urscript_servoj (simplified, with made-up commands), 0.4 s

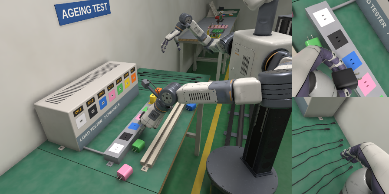R joints -28 67 69 123 83 -97 12, 356 -485 210, 0 0 -100, 100 0 0, 96, tips 15 -12 123, 21 106 124, 4 106 125, -13 107 122, -28 104 102. L joints 106 44 -117 91 -80 39 -78, 644 133 100, 1 -80 -59, -69 -43 58, 34, tips 15 -23 124, 23 -72 125, 6 -72 125, -10 -43 56, -22 -42 51. Torso joints 588. Base. Camera 725 856 608, -10 -87 -49, -99 16 -7
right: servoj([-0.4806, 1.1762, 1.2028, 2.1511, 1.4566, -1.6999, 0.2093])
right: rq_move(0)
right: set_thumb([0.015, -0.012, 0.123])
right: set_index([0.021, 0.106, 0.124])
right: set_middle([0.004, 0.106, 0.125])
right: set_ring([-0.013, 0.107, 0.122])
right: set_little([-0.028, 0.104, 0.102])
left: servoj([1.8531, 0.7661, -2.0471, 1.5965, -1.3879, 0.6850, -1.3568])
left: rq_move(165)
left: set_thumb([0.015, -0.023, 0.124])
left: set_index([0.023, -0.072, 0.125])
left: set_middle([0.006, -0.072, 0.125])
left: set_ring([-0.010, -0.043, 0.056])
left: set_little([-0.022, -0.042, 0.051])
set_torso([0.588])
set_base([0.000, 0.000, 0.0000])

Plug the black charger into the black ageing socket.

left: servoj([1.8398, 0.7409, -2.0095, 1.4999, -1.2167, 0.8050, -1.2113])
left: rq_move(204)
left: set_thumb([0.018, -0.053, 0.113])
left: set_index([0.022, -0.056, 0.121])
left: set_middle([0.005, -0.057, 0.119])
left: set_little([-0.021, -0.042, 0.051])
